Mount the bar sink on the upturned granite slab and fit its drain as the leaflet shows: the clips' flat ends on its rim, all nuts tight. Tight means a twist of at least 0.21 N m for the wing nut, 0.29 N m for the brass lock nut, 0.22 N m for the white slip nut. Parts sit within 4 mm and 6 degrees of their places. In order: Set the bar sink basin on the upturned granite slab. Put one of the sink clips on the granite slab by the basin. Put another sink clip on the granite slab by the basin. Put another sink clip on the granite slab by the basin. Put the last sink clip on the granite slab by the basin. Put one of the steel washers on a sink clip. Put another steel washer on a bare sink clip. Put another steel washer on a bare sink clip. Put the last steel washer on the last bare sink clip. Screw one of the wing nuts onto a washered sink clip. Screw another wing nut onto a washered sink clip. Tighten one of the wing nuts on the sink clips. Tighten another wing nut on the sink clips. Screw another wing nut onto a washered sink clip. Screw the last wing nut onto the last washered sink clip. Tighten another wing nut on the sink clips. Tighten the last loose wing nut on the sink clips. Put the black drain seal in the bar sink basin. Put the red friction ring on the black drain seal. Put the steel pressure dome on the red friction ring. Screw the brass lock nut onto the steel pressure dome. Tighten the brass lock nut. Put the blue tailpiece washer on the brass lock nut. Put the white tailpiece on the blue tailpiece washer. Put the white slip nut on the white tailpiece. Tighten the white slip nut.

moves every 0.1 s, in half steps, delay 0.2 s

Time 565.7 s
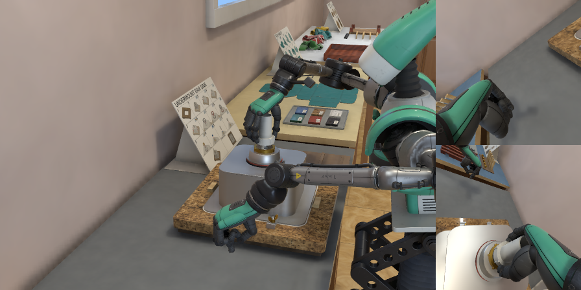C521 R536623593501600500406501467050t514514624i521579626m504579626r488574621l473576609e602593672 L509650486500600500598500478000t522456581i517452625m506457575r490460566l478462560e602583434

R497500497502584501500t501505500i500498500m500498500
R497500497502560501500t500501500i500501500m500500501
Rt501500500m500501500r500501500l500501500
R498500499501498498500t502499500i500502500m500502500r500502500l500502500
R499500502501462498500t502498500i500503500m500502500r500503500l500503500
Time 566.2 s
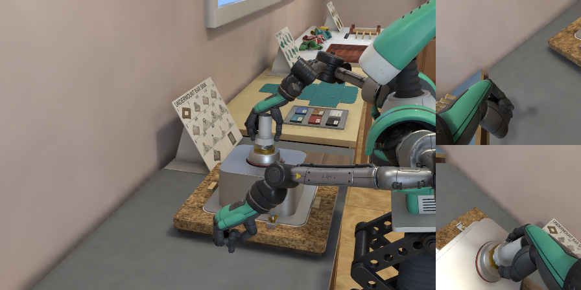C521 R535623592500600500404500527053t512512624i521580626m504580626r488574621l473576609e593586664 L509651486500600500598500478000t522456581i517452625m506457575r490460566l478462560e602583434

R501500503500428500500t501498500i500504500m500503500r500504500l500504500e544524541
R503500503500406500500t500494500i500506500m500507500r500512500l500512500
R505498504499394502500t500495500l501508500
R503498503498390499500l501504500
R501500503498388499500t501500500l500502499e514534512
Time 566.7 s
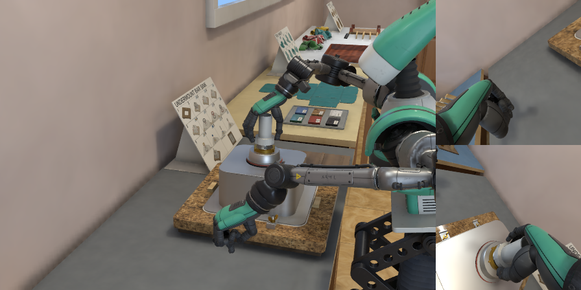C521 R536623592501600501405501468065t514507625i521586626m504587626r488585622l473587610e601592672 L509651486500600500598500478000t522456581i517452625m506457575r490460566l478462560e602583434

R501500503498388499500m500500499
R501498503497388501500
R501498503496388500500
R499500502498388499500e442518457
R499500502498392499500
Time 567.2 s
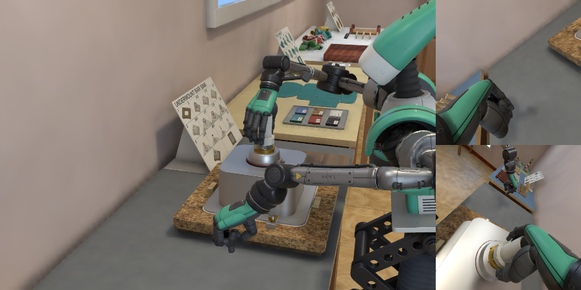C521 R536623593500600501471501404066t515506624i521587626m504588625r488587621l473589609e599600670 L509651486500600500598500478000t522456581i517452625m506457575r490460566l478462560e602583434

R499500502500398500500
R499498502500416500500t500505500i500496500m500495501r500495500l500493501
R502500501501440498500i500491500e461494456
R502500501i500496500m500495500r500495500l500494500
R502500501501504498500t500504500i500500499m500495500r500495500l500497500
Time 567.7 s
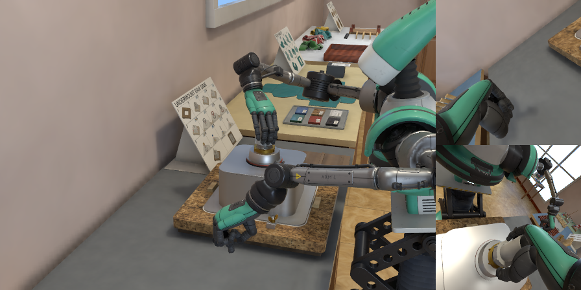C521 R536623593500600500546500411059t515510625i521583626m504584626r488584621l473584609e585602658 L509651486500600500598500478000t522456581i517452625m506457575r490460566l478462560e602583434

R502500501502540501500t500504500i500501500m500496500
R502500501502572501500t500501500i500499500m500499500
R503498499500594500500t501517498i500490500m500496499r500497500l500497500e559496558
R501498498500606500500t503534491i500481497m500490497
R501498498500612500500t504543486i499477495m500486496
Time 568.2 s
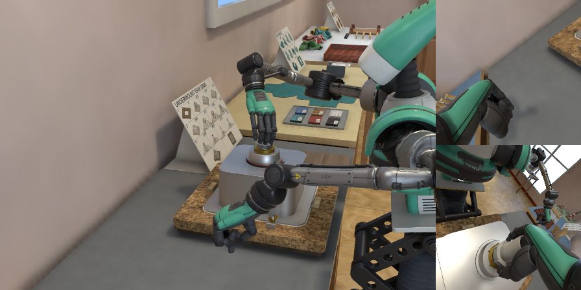C521 R536624593500600501510501401052t515514624i521581626m504581626r488578621l473580609e592602665 L509651486500600500598500478000t522456581i517452625m506457575r490460566l478462560e602583434

R500498496499612502500t503534490i499481496m500489497e557472540
R500498496499612502500t501528493i499483497m500489498r500496500l500497500
R498500495500612500500t500519496i500488498m500492499
R498500495500612500500t500514498i500491499m500493499
R495500496500612500500t501511499i500493500m500495500
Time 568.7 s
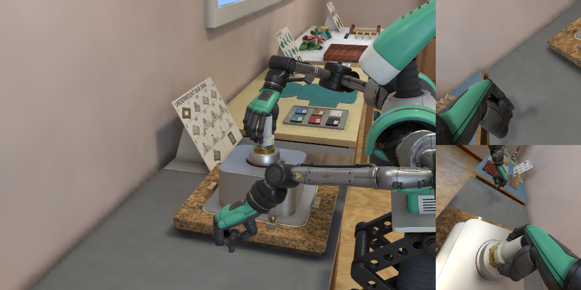C521 R536624593501600501425501434049t515516624i521579625m504580625r488574622l472576609e604595674 L509650486500600500598500478000t522456581i517452625m506457575r490460566l478462560e602583434

R495500496500608500500t501509499i500496500m500496500e463458470
R497500497502600501500t502507500i500498500
R496500499502584501500t501504500i500499500m500499500
R496500499502560501500t500501500i500500499m500500499
R498500499t501500500i500501500m500501500r500501500l500501500
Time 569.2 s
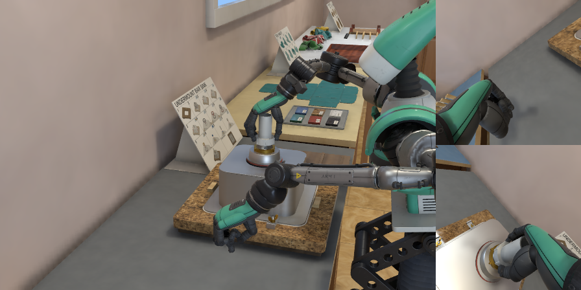C521 R535623592500600499401500515051t513513624i521579625m504579626r488573621l472575609e596586666 L509651486500600500598500478000t522456581i517452625m506457575r490460566l478462560e602583434

R500500500503496499500t501500500i500502500m500502500r500502500l500502500
R502500501501462498500t502499500i500503500m500503500r500503500l500503500
R502500501501430498500t501498500i500503500m500503500r500504500l500504500e541520538
R503500503501406498500t501492500i500508500m500507500r500512500l500512500
R503500503500394500500t501494500i500506500m500505500r500512500
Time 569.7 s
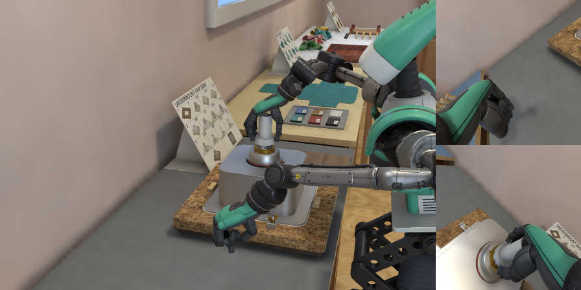C521 R535623592500600500400500504057t514511624i521582625m504583625r488576622l472579609e597588668 L509651486500600500598500478000t522456581i517452625m506457575r490460566l478462560e602583434

R503500503498388499500t501497500
R503500503498388499500
R501498503497388501500t500501500e496532500
R501498503497388501500
R499498502498386499500
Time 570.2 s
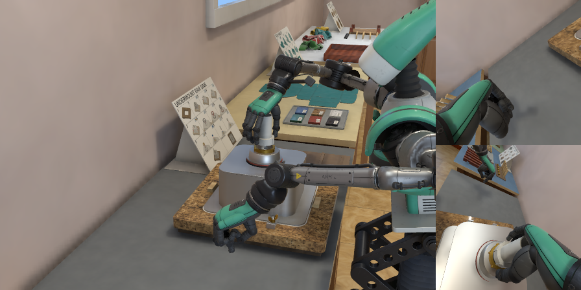C521 R536624593500600501437501422067t515505624i521588625m504587625r488588622l472589609e603597673 L509651486500600500598500478000t522456581i517452625m506457575r490460566l478462560e602583434

R499500502498386499500
R499500502498392499500e435512446
R501500503498400499500
R502498501501416498500t500505500i500494500m500495500r500495500l500497500
R502500501501438498500
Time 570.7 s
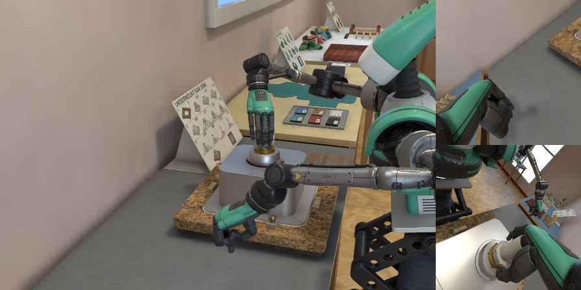C521 R536623593499600500525500403067t515506624i521588625m504587625r488588622l472589609e590601663 L509650486500600500598500478000t522456581i517452625m506457575r490460566l478462560e602583434

R500498500i500494500m500495500r500495500l500497500
R500498500501504498500t500504500i500495500m500495500r500495500l500496500
R502500501501540498500t500504500i500499500l500496500e525496529
R502500501500572500500t500504500i500501500l500496500
R503500499502594501500t501510499i499494500m500498499r499495500l500495500
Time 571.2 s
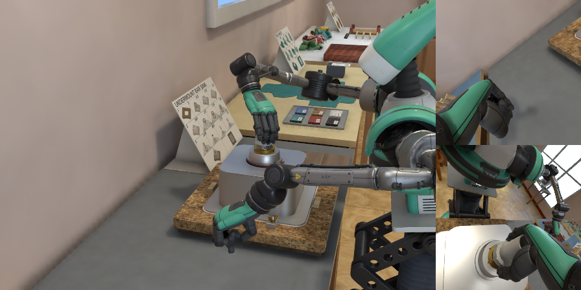C521 R536624593501600500540500408053t515512624i521581625m504580626r488580622l473582610e586601659 L509651486500600500598500478000t522456581i517452625m506457575r490460566l478462560e602583434

R501498498500606500500t502526495i499485498m500493498
R501500496500612500500t504539489i499478496m500488497r500497500e569478554
R500500496499612502500t503533491i500482497m500490498
R500498496499612502500t502528493i500483497m500489498r500497500l500497500
R498500495500612500500t501521496i500487498m500492499
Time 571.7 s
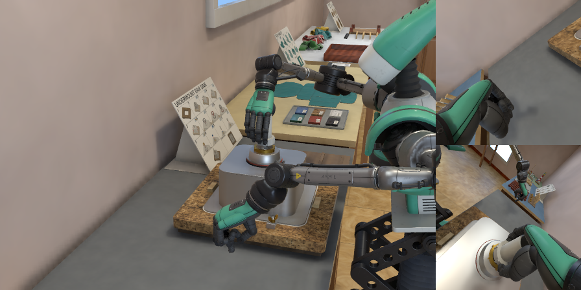C521 R536624593501600501455501411049t515516624i521579625m504579625r488575622l472578609e601597672 L509650486500600500598500478000t522456581i517452625m506457575r490460566l478462560e602583434

R498500495500612500500t501515498i499490499m500494499
R498500495500612500500t502511499i500493500m500495500
R497500497500608500500t502509499i500495500m500496500e460456465
R497500497502600501500t503507500i500497500m500497500
R497500497503584499500t502504500i500499500m500499500
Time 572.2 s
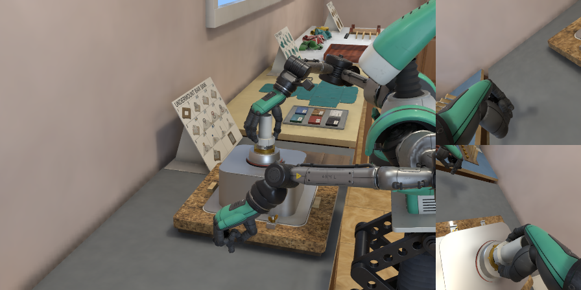C521 R536624592500600499401500485050t513513624i521578626m504579626r487572622l472575609e601589671 L509651486500600500598500478000t522456581i517452625m506457575r490460566l478462560e602583434

R497500497503560499500t500501500i499500500m500500499
Rt500500499i500501500m500501500r500501500l500501500
R500500500503496499500t500499500i500502500m500502500r500502500l500502500
R501500503501462498500t501499500i500503500m500502500r500503500l500503500
R503500503500428500500t500498500i500504500m500503500r500504500l500504500e546522542
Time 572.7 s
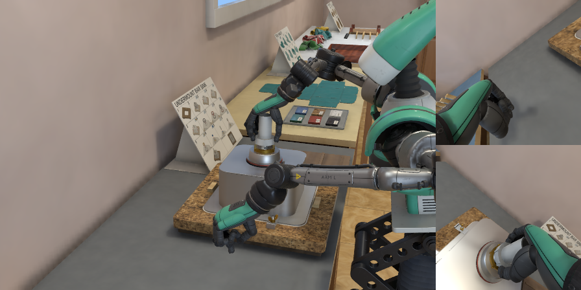C521 R535624592500600500403500525053t513511624i521579626m504580626r487573622l472576610e594584664 L509651486500600500598500478000t522456581i517452625m506457575r490460566l478462560e602583434

R503500503500406500500t501493500i500508500m500507500r500512500l500512500
R504498501498394499500i500506500m500505500r500512500l500511500
R504500501498390499500t501497500l500507499
R501498503497388501500t501500500
R501498503497410501500e502528505
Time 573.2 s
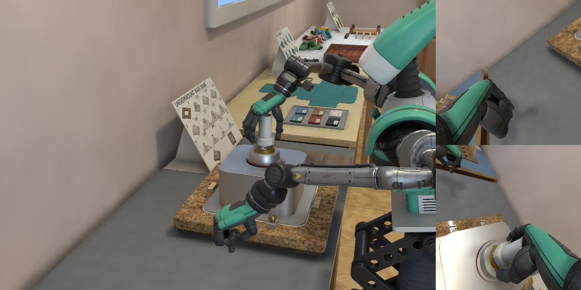C521 R536624592501600501413501451067t514505624i521587626m504587625r487587622l472589609e603592673 L509651486500600500598500478000t522456581i517452625m506457575r490460566l478462560e602583434

R499498502497450501500
Rl500503499
hold
hold
R502500501500458500500
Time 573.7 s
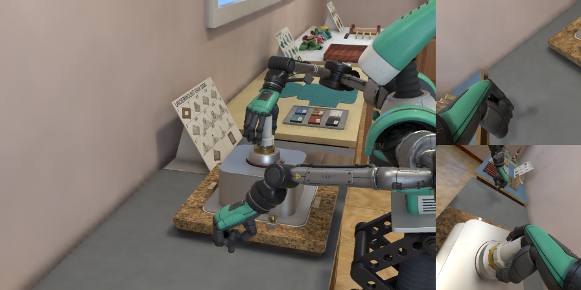C521 R536624593500600500440500420067t515506624i521587626m504587625r487587622l473587610e603596673 L509651486500600500598500478000t522456581i517452625m506457575r490460566l478462560e602583434

R501500503500414500500
R499500502498390499500
R497498501498390499500e436514450
R499498502500396500500
R501498503500406500500t500504500i500498500m500497500r500497500l499500500
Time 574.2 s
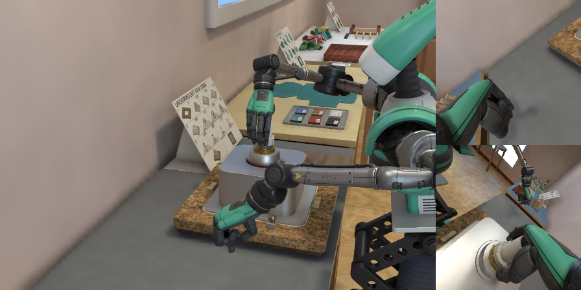C521 R536624593500600500500500400067t515506624i521587626m504587625r487587622l473588610e594600667 L509651486500600500598500478000t522456581i517452625m506457575r490460566l478462560e602583434

R502500501500428500500t500506500i500493500m500495500r500495500l499498500
R500500500501454498500t500506500i500496500m500495500r500495500l499499499
R500500500503488499500t500505500i500496500m500495500r500495500l500501499
R500498500503520499500t501500500i500500499m500499500r500496500l500502498e512494513
R502498501502558501500t501511499i500494499m500497499l499498498
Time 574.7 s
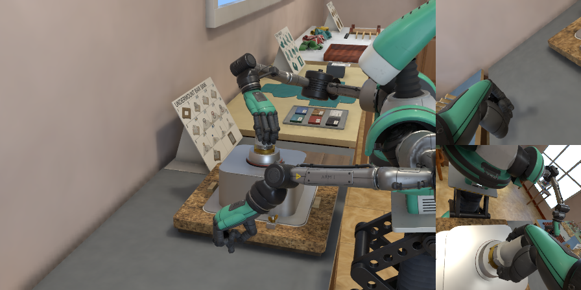C521 R536624593501600500549500413055t515512624i521582626m504581625r487582622l473583611e585601657 L509651486500600500598500478000t522456581i517452625m506457575r490460566l478462560e602583434

R502500501500586500500t502529494i500485498m500492498
R503500499500602500500t504543487i500477496m500487497r500496500l499495498e568492562
R501500496500608500500t504539488
R502500494500610500500t503533491i499480497r500495500l500496500
R500500494499612502500t502526494i499484498m499491499
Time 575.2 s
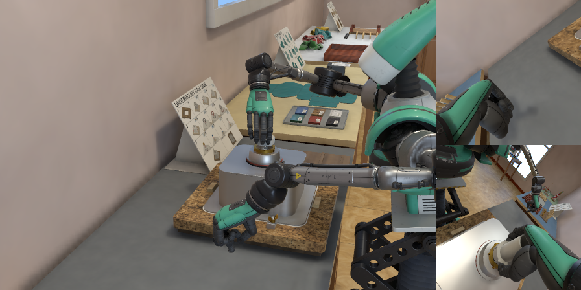C521 R536624593501600501482501402049t515517624i521580625m505580625r487577622l472578609e597599669 L509650486500600500598500478000t522456581i517452625m506457575r490460566l478462560e602583434

R499500493500612500500t502518497i499489499m499494499e537462521
R498502495500612500500t502513498i500492499m499495499
R498502495500610500500t502510499i500494500m500496500
R498502495502610501500t502508499i500496500m500497500
R497502497502604501500t503507500i500497500m500498500
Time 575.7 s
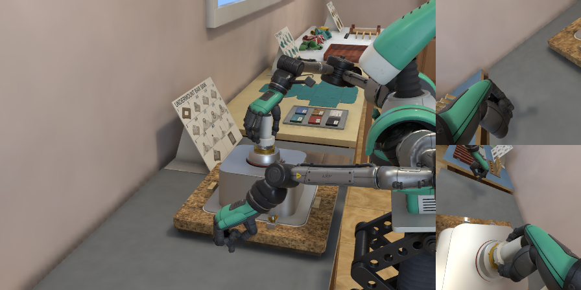C521 R536624593501600500409501458050t514514624i520579625m504579625r487574622l472576609e604590673 L509651486500600500598500478000t522456581i517452625m506457575r490460566l478462560e602583434

R495502496502594501500t502504500i500498500e447460451
R497500497503572499500t501502500i500499500m500499500
R496500499503548499500t501500500i500501500m500501500r500501500l500501500
R498500499503512499500t501500500m500502500r500502500l500502500
R500500500503480499500t500499500i500502500m500502500r500503500l500503500
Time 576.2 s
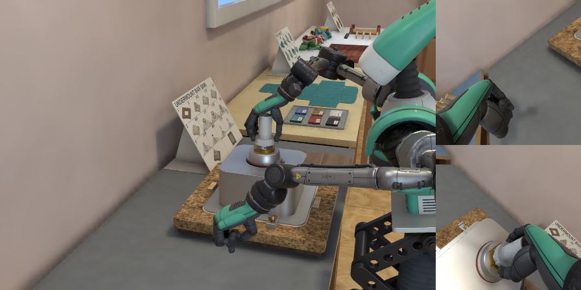C521 R535624592500600499404500527053t513512624i520579625m504580626r487574622l472576609e594583664 L509651486500600500598500478000t522456581i517452625m506457575r490460566l478462560e602583434

R504500501500444500500t500498500i500503500m500503500r500503500l500503500
R503500503500416500500t500494500i500506500m500506500r500507500l500507500e549532545
R503500503500398500500t501494500i500506500r500512500l501509500
R503498503500390500500t501496500r500510500
R504500501498388499500t501499500i501502500e525540523
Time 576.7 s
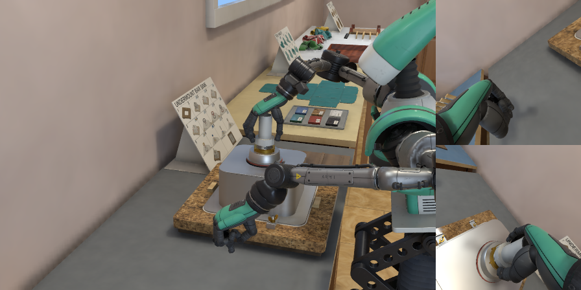C521 R536624592501600501403501477064t514507624i520585625m504586626r487583622l472585609e601588671 L509650486500600500598500478000t522456581i517452625m506457575r490460566l478462560e602583434

R501498503497388501500l500501500
R499498504497388501500l500501500
R499498504498388499500l500501500
R499498502498388499500l500502500e446522463
R500498500498388499500
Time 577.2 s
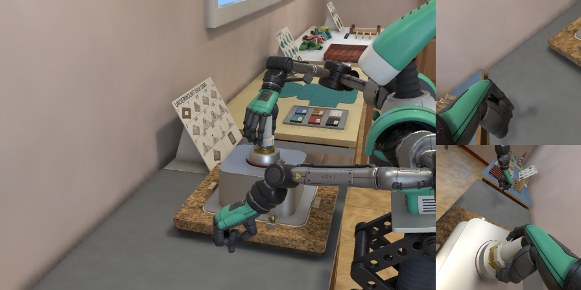C521 R536624593500600501462501407067t515506624i521587625m504587625r487588622l473589609e601597672 L509651486500600500598500478000t522456581i517452625m506457575r490460566l478462560e602583434

R500498500498394499500
R502502501499406497500t500503500i500497500m500497500r500497500l500498500
R499500502501428498500t500505500i500495500m500495500r500495500l499497500e453496451
R499500502501454498500t500505500i500495500m500495500r500495500l499498500
R502498501500488500500t500505500i500495500m500495500r500495500l499500499
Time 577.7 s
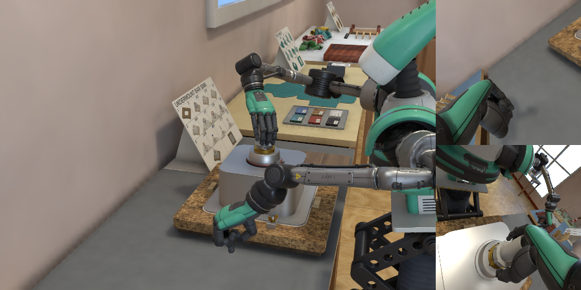C521 R536624593500600500543500410062t515508624i521585625m504584626r487585622l473585610e586600659 L509651486500600500598500478000t522456581i517452625m506457575r490460566l478462560e602583434

R503498499500520500500t500505500i500495500m500496500r500495500l499502498
R502498501502558501500t500504500i500501500
R503500499503586499500t501511499i500495499m500497499r500495500l500497498e554494554
R503500499500602500500t503528495i499486498m500493498l500494499
R501500498500608500500t504539489i499479496m500489497
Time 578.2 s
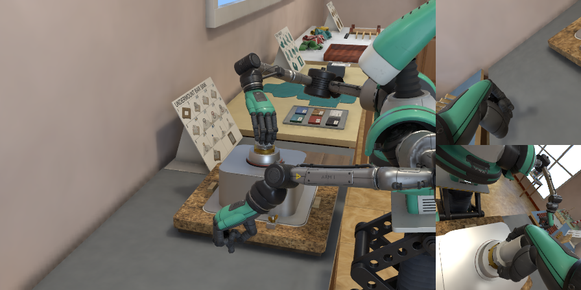C521 R536624593500600501519501402052t514513624i521581625m504580626r487578622l472584609e591599664 L509651486500600500598500478000t522456581i517452625m506457575r490460566l478462560e602583434

R501500496500612500500t504533492i499483498m500491498
R502498494500612500500t503528494m500490499r500497500l500496500e552462532
R500500494499612502500t502520496i500487499m501492499
R499500493500612500500t502515498i500490499m501494499
R498500495500612500500t503511498i500493499m500495499r500499500
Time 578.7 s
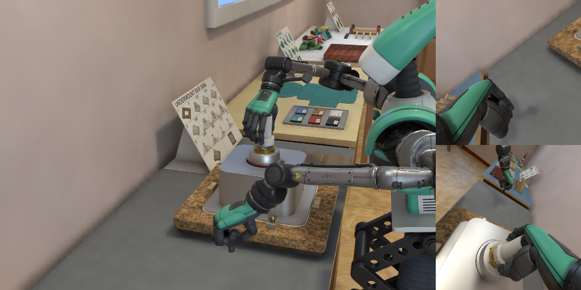C521 R536624593501600500431501427049t514515624i521579625m504579625r487574622l473576609e605593674 L509651486500600500598500478000t522456581i517452625m506457575r490460566l478462560e602583434

R497500497502612501500t505509499i499496499m499496499
R496500499502606501500t508507500i499498500m499496500
R496500500502596501500t506505500i499500500m500496500e447458449
R497500497502574501500t503503500m501499500
R497500497502550501500t500501500i501500500m501502500r500501500l500501500
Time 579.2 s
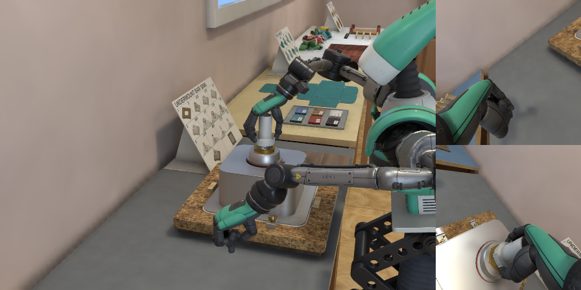C521 R536624592500600499400501508053t511511624i522579625m504579626r487573622l473575609e598584668 L509651486500600500598500478000t522456581i517452625m506457575r490460566l478462560e602583434

R500500500503526499500t497499500i500501500m500503500r500502500l500502500
Rt498498500i500502500m500503500r500502500l500503500
Rt499497500i500503500m500504500r500503500l500504500
Rt500495500i500506500m500506500r500508500l500508500
Rt503494500i499508500m500506500r500513500l501510501
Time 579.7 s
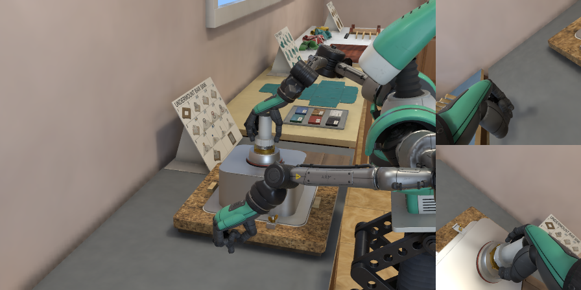C521 R535624592500600500405500531057t510510624i522581625m505583626r487576622l472578609e594581663 L509651486500600500598500478000t522456581i517452625m506457575r490460566l478462560e602583434

Rt504496500i499506500l500510500
Rm500501500
Rt502500500
hold
hold
R500500500500468500500
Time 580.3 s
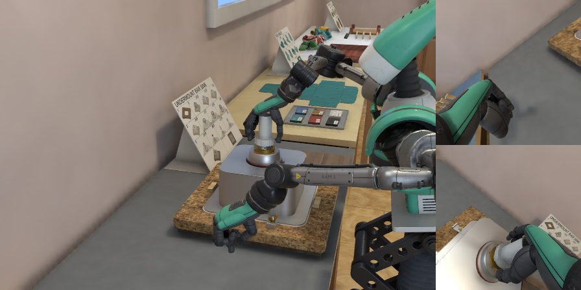C521 R535624592500600500405500531068t514505624i521589625m504588626r487589622l472590609e594581663 L509651486500600500598500478000t522456581i517452625m506457575r490460566l478462560e602583434

R501500503500436500500e540522540
R502500505500416500500
R505498504497414501500
R503498503497414501500
R501498503497414501500e533528526
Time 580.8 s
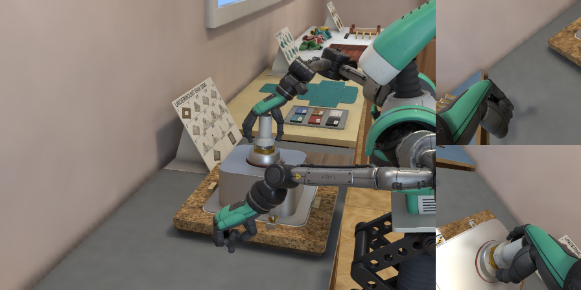C521 R536624592501600501402501482068t515505624i521589625m504588626r487589622l472590609e602587671 L509651486500600500598500478000t522456581i517452625m506457575r490460566l478462560e602583434

R501498503500414500500
R501498503497414501500
R501498503497414501500
R501498503497414501500
R501498503500414500500
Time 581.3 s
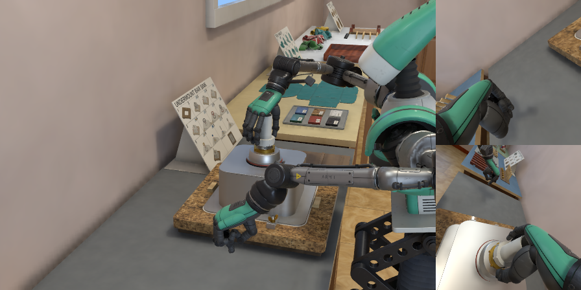C521 R536624593500600500439500420068t515505624i521589625m504588626r487589622l472590609e604594674 L509651486500600500598500478000t522456581i517452625m506457575r490460566l478462560e602583434

R502500501500420500500e462518476
R502500501500448500500
R502500501500478500500
hold
hold
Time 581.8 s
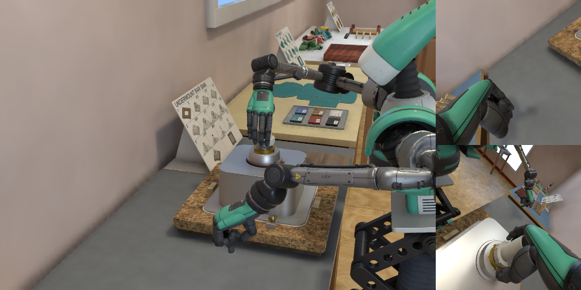C521 R536624593500600500488500401068t515505624i521589625m504588626r487589622l472590609e598598670 L509651486500600500598500478000t522456581i517452625m506457575r490460566l478462560e602583434

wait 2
R498500499t500504500i500497500m500497500r500498500l500498500
Rt500509500i500492500m500492500r500492500l500492500
Rt500512500i500488500m499488499r500488500l500488500
Rt500505500i500498500m500499499r500494500l500495500
Rt501517498i499493499m500496499r500497500l500499500
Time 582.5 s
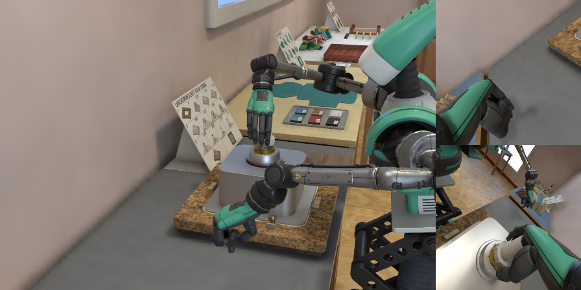C521 R536624593500600500488500401057t515511624i521583625m504583626r487584622l473584609e597598669 L509651486500600500598500478000t522456581i517452625m506457575r490460566l478462560e602583434

Rt503534492i499484498m500492498
R500498500500504500500t504544485i499477495m500487497
R501498498500526500500t504541486
R500498496500550500500t504543484i499472494m500482496r500495500l500495500
R497498497500566500500t506543484i499473494
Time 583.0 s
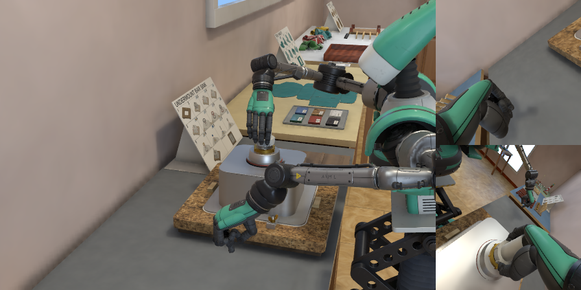C521 R536624594500600500486500401049t515518624i521581625m505582625r487579622l472581609e598598670 L509651486500600500598500478000t522456581i517452625m506457575r490460566l478462560e602583434

R494498498500570500500t509540486i498477495e533476520
R494498500499572502500t512534490i498482497m499486498
R494498500499568502500t515526494i497487498m499488498
R496498499499546502500t518518497i496490498m500493499
Rt519513499i495492499m500494499
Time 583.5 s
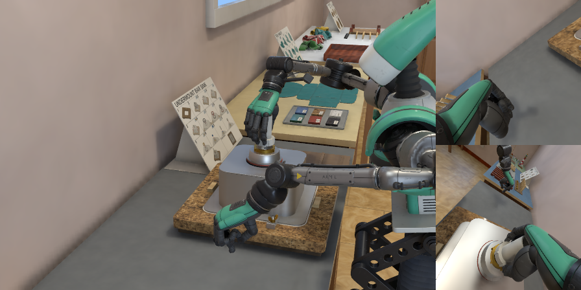C521 R537624593500600500438500422046t503518623i525578625m504581625r487574622l472576609e605593674 L509651486500600500598500478000t522456581i517452625m506457575r490460566l478462560e602583434

Rt518509500i495494499m500497500
Rt516506501i495496500
Rt517508500
R500498500t509504501i498497500m500498500
Rt499501500i502498500m500501500
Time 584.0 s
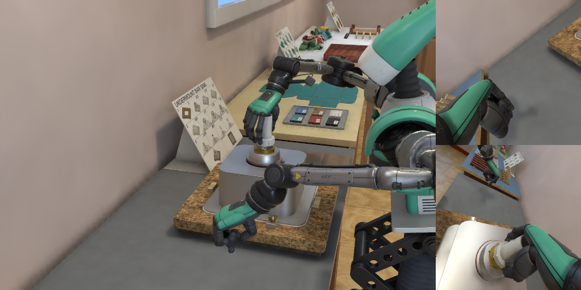C521 R536624593500600500429500430048t503516623i523580626m503579625r487574622l472576609e606592674 L509651486500600500598500478000t522456581i517452625m506457575r490460566l478462560e602583434

Rt498500500i502499500m500502500r500501500l500501500
Rt499499500i502500500m500503500r500502500l500502500
Rt501498500i501500500m500503500r500503500l500503500
Rt501497500i501501500m500504500r500504500l500504500
Rt507489500i499508499m500508500r500512500l500511500
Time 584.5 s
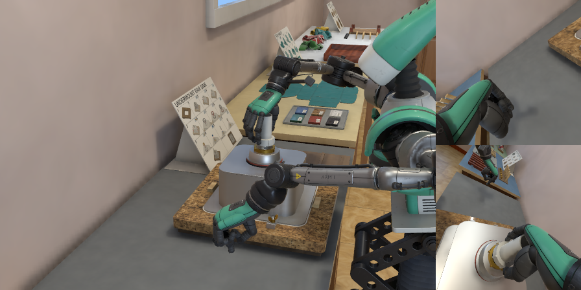C521 R536624593500600500427500431051t501515623i524582626m503581625r487575622l472577609e606592674 L509651486500600500598500478000t522456581i517452625m506457575r490460566l478462560e602583434

Rt512487501i497510499m500508500r500512500l501509500
Rt511492501i497506500m500504500
Rt506499501i498500500
Rl500501500
Rt501502500
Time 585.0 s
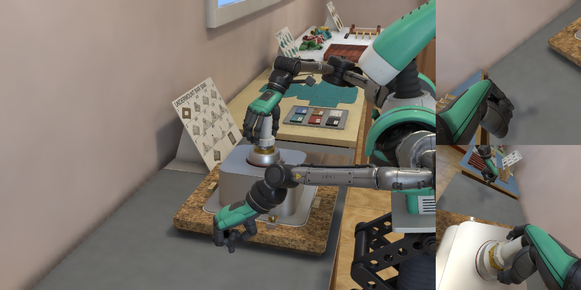C521 R536624593500600500427500432073t513503624i522591625m503589625r487588622l473588609e606592674 L509651486500600500598500478000t522456581i517452625m506457575r490460566l478462560e602583434

Rl499502499
hold
hold
R500496500l500499501
R500494500l501498501
R500486500l501499501
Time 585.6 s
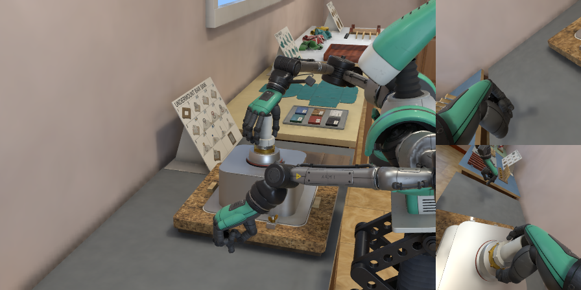C521 R536624593500600500427500432069t514505624i521589625m503589625r487589622l472590608e606592674 L509651486500600500598500478000t522456581i517452625m506457575r490460566l478462560e602583434

R503482499l500501500
R503472499
R500464500
R500448500
R500434500e497468492
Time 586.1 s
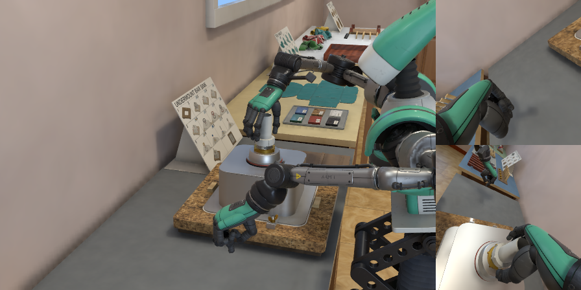C521 R536619593500600500427500432069t515505624i521589625m503589625r487589622l473590609e605590674 L509651486500600500598500478000t522456581i517452625m506457575r490460566l478462560e602583434

R500416500
R502410501
R503438499
R500474500
R500498500
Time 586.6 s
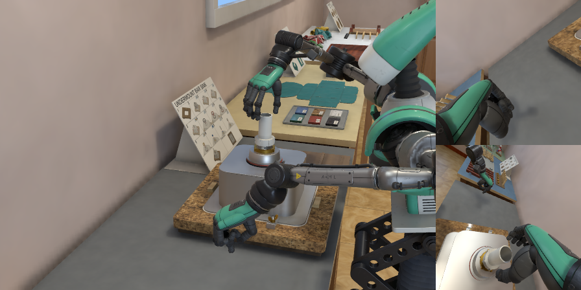C521 R536601593499600500427500432069t515505624i521589625m503589625r487589622l472590609e603583671 L509651486500600500598500478000t522456581i517452625m506457575r490460566l478462560e602583434

hold
hold
R507484516500506500500
R513470531500512500500
R520464551500518500500
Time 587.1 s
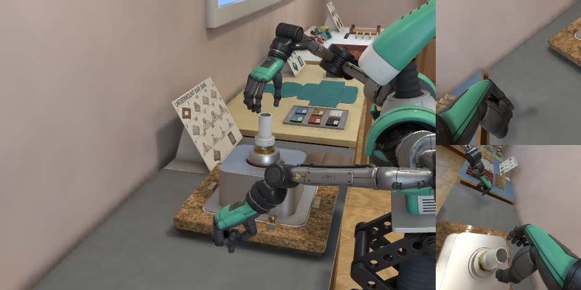C521 R536599594500600500426500433069t515505624i521589625m503589625r487589622l472590609e604582671 L509651486500600500598500478000t522456581i517452625m506457575r490460566l478462560e602583434

R525472566500522500500
R532490582500528500500e568506534
R536508592500532500500e581510535
R538526597501534498500
R539540602501536498500
